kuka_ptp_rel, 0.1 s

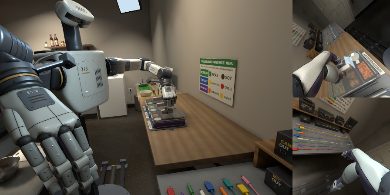R joints 64 97 -50 126 -104 71 -136, 439 -420 231, 1 0 -100, 98 -18 0, 96, tips 15 -12 123, 21 106 124, 4 106 125, -13 107 122, -28 104 102. L joints 79 81 -92 126 95 -44 -23, 413 245 83, 1 -2 -100, -47 88 -2, 11, tips 14 -35 124, 23 -61 125, 6 -60 125, -10 -43 56, -22 -42 51. Torso joints 688. Base. Camera 655 -561 400, -40 88 -27, 92 40 -7

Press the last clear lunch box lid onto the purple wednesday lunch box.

L: PTP_REL {A1 0.08, A2 0.05, A3 0.10, A4 -0.11, A5 0.26, A6 -0.15, A7 -0.21}
L: GRIP(0.0)
